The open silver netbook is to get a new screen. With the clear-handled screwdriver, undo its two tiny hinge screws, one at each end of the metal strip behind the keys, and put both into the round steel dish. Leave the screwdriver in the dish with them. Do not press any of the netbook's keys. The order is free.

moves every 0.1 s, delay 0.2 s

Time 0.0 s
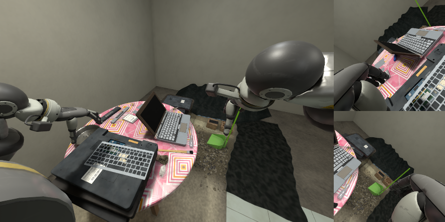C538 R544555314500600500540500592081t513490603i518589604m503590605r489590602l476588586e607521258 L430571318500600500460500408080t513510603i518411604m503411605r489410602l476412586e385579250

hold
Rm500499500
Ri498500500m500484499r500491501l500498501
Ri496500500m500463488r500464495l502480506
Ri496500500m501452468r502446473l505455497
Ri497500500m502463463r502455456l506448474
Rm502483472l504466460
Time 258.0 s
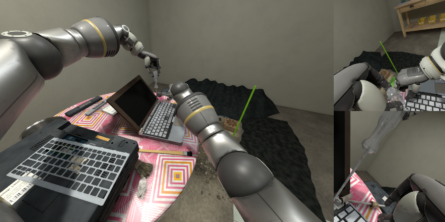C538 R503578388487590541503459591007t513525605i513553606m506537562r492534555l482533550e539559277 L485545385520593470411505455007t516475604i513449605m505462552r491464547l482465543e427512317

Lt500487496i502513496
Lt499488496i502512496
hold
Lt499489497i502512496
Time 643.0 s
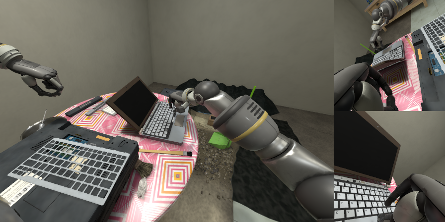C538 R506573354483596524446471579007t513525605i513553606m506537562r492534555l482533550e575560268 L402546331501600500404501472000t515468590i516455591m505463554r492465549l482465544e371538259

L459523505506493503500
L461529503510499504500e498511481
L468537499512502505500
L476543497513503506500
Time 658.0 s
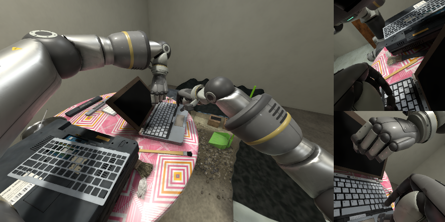C538 R515566349486596526454470584007t513525605i513553606m506537562r492534555l482533550e583559264 L486560348485599503487495599000t515468590i516454592m505463556r492465550l482467546e435510319

R513490492500503500500 L488477486498482500500
R513490492500503500500 L486482487499482499500
R512490492500504500500 L486487489501482498500
R513491492500504500500 L485489490502483497500
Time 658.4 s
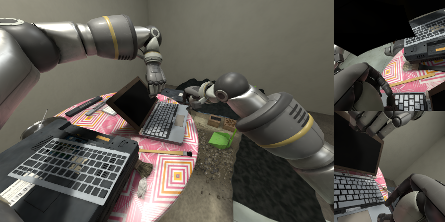C538 R521562345487595527459470586007t513525605i513553606m506537562r492534555l482533550e587558261 L482549342485599496460497592000t515468590i516454592m505463556r492465550l482467546e423506314

R513490492500504500500 L483490489502483497500
R513490492500504500500e510493495 L481491489501482498500
R512490492499504500500 L479491489501482498500
R513490492499504500500 L477492489502482498500
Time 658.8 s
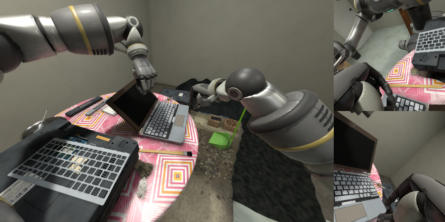C538 R526558342489595528465470589007t513525605i513553606m506537562r492534555l482533550e591556259 L475544336490599496437497577000t515468590i516454592m505463556r492465550l482467546e408506307

R513490492500504500500 L476493488502482497500
R513490492500504500500 L475494488502483497500
R512491493500503500500 L473495490501483498500
R507494496500502500500 L471496492501482498500
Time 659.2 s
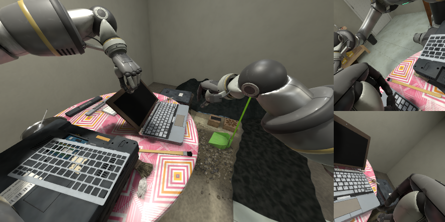C538 R532553338490596528470471591007t513525605i513553606m506537562r492534555l482533550e595554256 L465541331495600497418498557000t515468590i516454592m505463556r492465550l482467546e392510296

L470497494502482498500
L467499495502483498500
L464500496501483498500
L458501498500482499500
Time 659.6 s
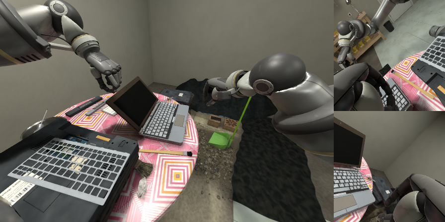C538 R535551337491596528473471592007t513525605i513553606m506537562r492534555l482533550e596554255 L453539328499600499405499532000t515468590i516454592m505463556r492465550l482467546e380519283

L452502501500483500500
L449505503500484501500t500497499i501503498m500501501
L449507505500484501500i501504498e490518476
L450508507500484500500m500501500
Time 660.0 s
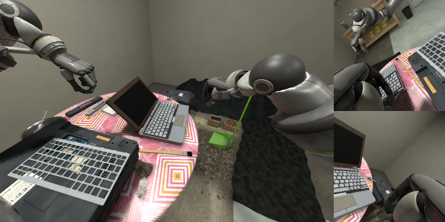C538 R535551337491596528473471592007t513525605i513553606m506537562r492534555l482533550e596554255 L433540327501600499400501506000t515468590i516454592m505463556r492465550l482467546e374531270

L450509508500485501500m500500499r500500499l500499499
L451510509500484501500i500503498l500499500
L452512508500484500500m500499500r500501500
L454514506501485501500r500500501l500500501
